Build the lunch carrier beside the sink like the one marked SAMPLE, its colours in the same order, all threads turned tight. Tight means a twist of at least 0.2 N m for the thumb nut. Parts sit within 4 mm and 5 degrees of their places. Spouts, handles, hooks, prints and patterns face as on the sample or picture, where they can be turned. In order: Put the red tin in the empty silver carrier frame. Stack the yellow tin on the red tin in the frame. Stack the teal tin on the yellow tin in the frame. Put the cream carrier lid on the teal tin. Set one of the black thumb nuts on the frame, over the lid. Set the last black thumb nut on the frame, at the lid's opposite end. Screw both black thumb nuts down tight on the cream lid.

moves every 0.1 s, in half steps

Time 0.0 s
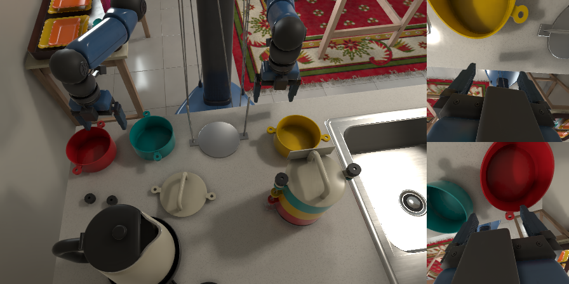C560 R417668362500600500400500500094e434623439 L540668385500600500400500500094e548632461

R500500500500500500460 L500500500500500500460
R505494490500504500460 L500500500500500500460
R510482475500510500460 L500498500500500500460
R513474451500518500500
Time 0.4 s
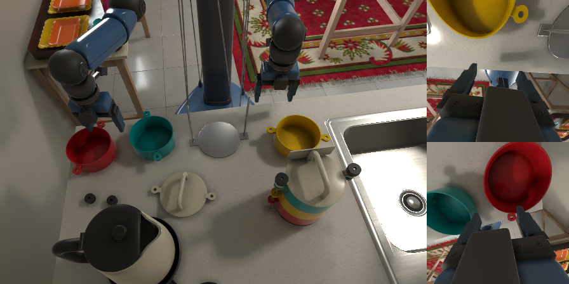C560 R418665358500600500400500505073e434622437 L540667385500600500400500500081e548632461

R514472429500524500460 L500500500500500500460
R513476427500524500464 L500502500500500500460
R508482442500520500500 L500500500500500500470
R503488468500512500500
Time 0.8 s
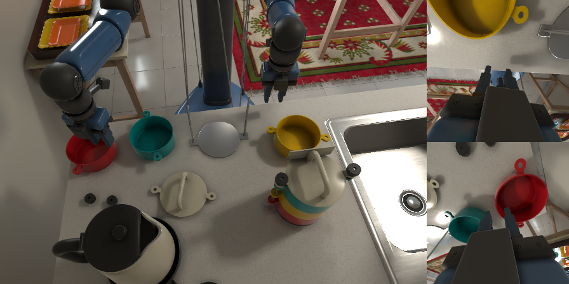C560 R420661344500600501402500522029e433612423 L540668385500600500400500500030e548632461

hold
hold
hold
R500502500 L500500500
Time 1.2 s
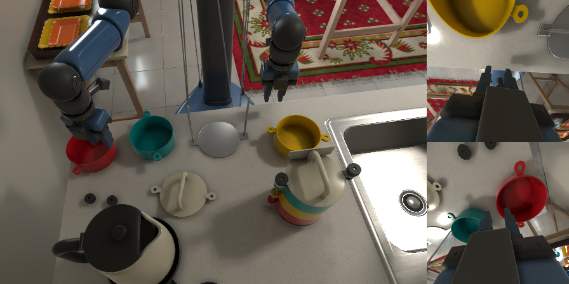C560 R420660344500600500403500522029e433611422 L540667385500600500400500500030e548632461

R500518500
R500534500
R500546500
R500550500
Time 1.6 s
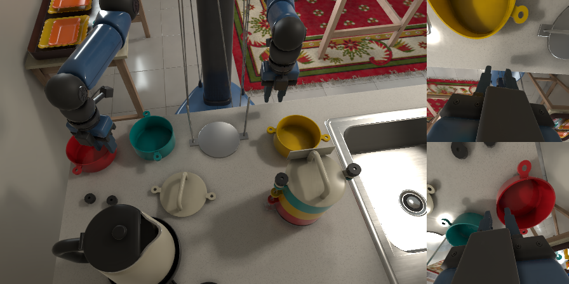C560 R420669344500600501402500522029e433612422 L540668385500600500400500500030e548632461

R501542502
R501530502497500500500
R500516500
hold
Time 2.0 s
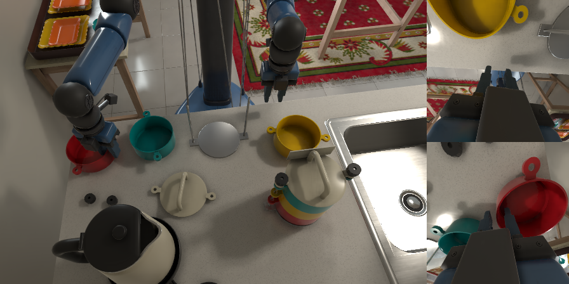C560 R421674344500600500402500522029e433612423 L540668385500600500400500500030e548632461

hold
hold
hold
R500500500500500500470
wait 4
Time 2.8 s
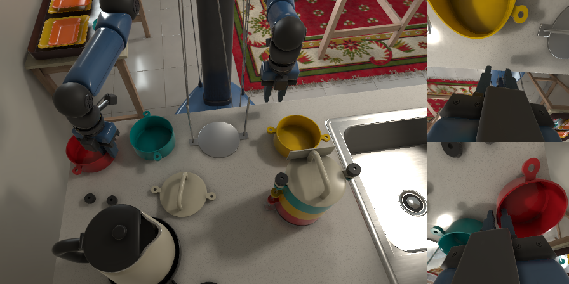C560 R420674344500600500402500522010e433612423 L540668385500600500400500500030e548632461

hold
hold
hold
R500496503 L502500499500498500500
R500478503 L506498495500486500500
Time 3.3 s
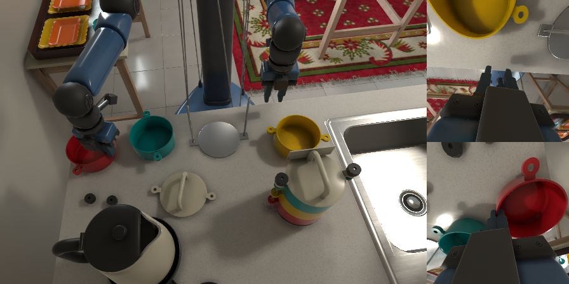C560 R420674344500600500402500522004e433612423 L540668385500600500400500499030e548632461

R504454499500502500500 L512494489500472500500
R524432494500510500500 L520492483498458501500
R549420489500520500500 L527492479497446500500
R573420483500528500500 L528490478497442500500
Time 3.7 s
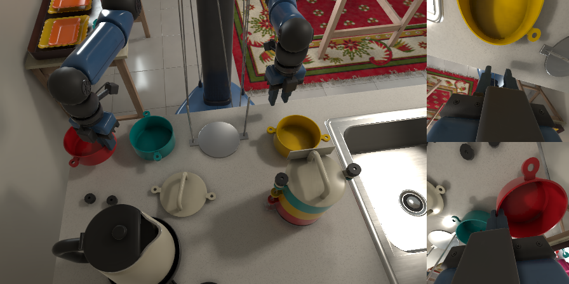C560 R426661343500600499405501530004e436612422 L544666381500600499405500469030e549631458

R586426480500534500500 L529490475498440501500
R591428476500538500500 L529490475498440501500
R591430476502538499500 L527488476498440501500
R589428475500538497500 L527486476498440501500
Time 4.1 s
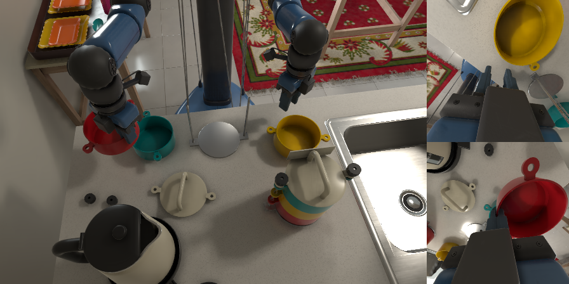C560 R446645338500600499417501555004e444606416 L550664376500600498429498430030e551630453

R588428473499538498500 L526486478497440500500
R590430472497536500500 L526486478496442501500
R591430473497538500500 L526488478497444503500
R596436479496540498500 L521492482497454503500
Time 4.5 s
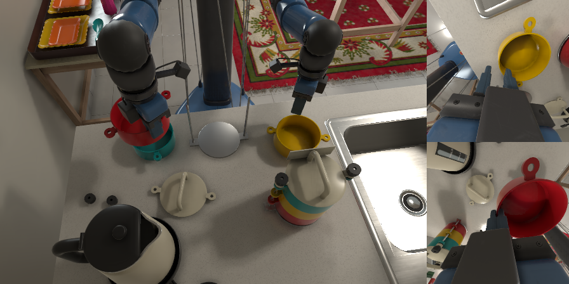C560 R465629332500600498436502577004e454596408 L556661371500600496466496406030e552628449

R601444488492542497500 L515494487497468500500
R604462507489546496500 L509496495499484498500
R605476525488550495500
R592492541486546493500
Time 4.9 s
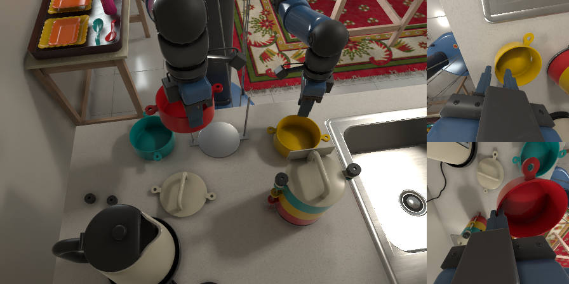C560 R489621333501599490466510594004e466593409 L558661369501600495481495402030e553628447

R574502547485538492500
R544512544486526493500
R519514534492516497500
R506508519
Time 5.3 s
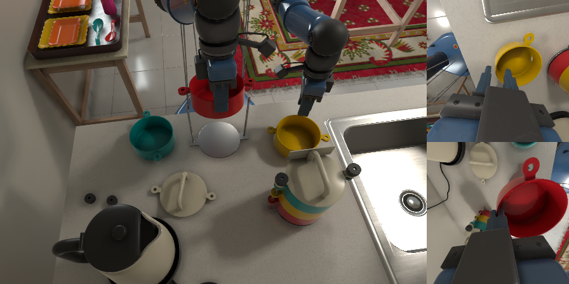C560 R500622342502598479488521597004e470603419 L558661369501600495481495402030e553628447

R501502504500502500500
R500500500
hold
R501500502 L500502503
